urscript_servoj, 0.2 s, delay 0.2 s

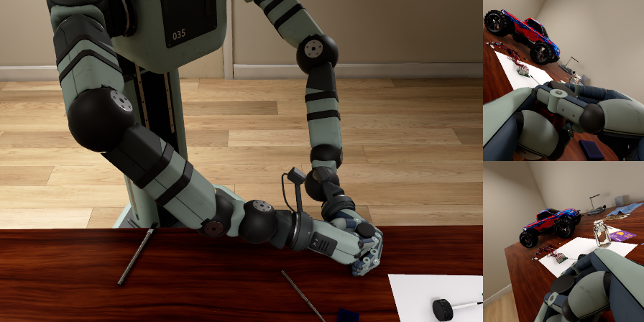R joints 87 30 43 75 -33 8 -1, 650 -63 76, 20 93 -31, 98 -20 2, 6, tips 14 24 103, 14 48 103, 5 39 50, -8 36 47. L joints 69 -4 46 45 -34 33 13, 666 -113 42, 43 -90 -8, -90 -44 0, 0, tips 14 -36 97, 17 -41 102, 4 -35 99, -10 -36 100. Torso joints 651. Camera 844 -570 659, -54 54 -65, 71 70 -1
servoj([1.5158, 0.5172, 0.7491, 1.3070, -0.5745, 0.1397, -0.0248]) # right
rq_move(235) # right
set_thumb([0.014, 0.024, 0.103]) # right
set_index([0.014, 0.048, 0.103]) # right
set_middle([0.005, 0.039, 0.050]) # right
set_ring([-0.008, 0.036, 0.047]) # right
servoj([1.2065, -0.0645, 0.7967, 0.7799, -0.5863, 0.5765, 0.2320]) # left
rq_move(255) # left
set_thumb([0.014, -0.036, 0.097]) # left
set_index([0.017, -0.041, 0.102]) # left
set_middle([0.004, -0.035, 0.099]) # left
set_ring([-0.010, -0.036, 0.100]) # left
set_torso([0.651])

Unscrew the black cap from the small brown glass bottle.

servoj([1.5200, 0.5026, 0.7705, 1.3915, -0.5472, 0.2886, -0.0351]) # right
rq_move(255) # right
set_thumb([0.020, 0.067, 0.075]) # right
set_index([0.023, 0.012, 0.075]) # right
set_middle([0.005, 0.038, 0.052]) # right
set_ring([-0.008, 0.035, 0.047]) # right
servoj([1.2043, -0.0968, 0.8087, 0.7574, -0.5503, 0.5721, 0.2310]) # left
set_thumb([0.018, -0.060, 0.083]) # left
set_index([0.015, -0.019, 0.089]) # left
set_middle([0.005, -0.033, 0.098]) # left
set_ring([-0.009, -0.034, 0.099]) # left
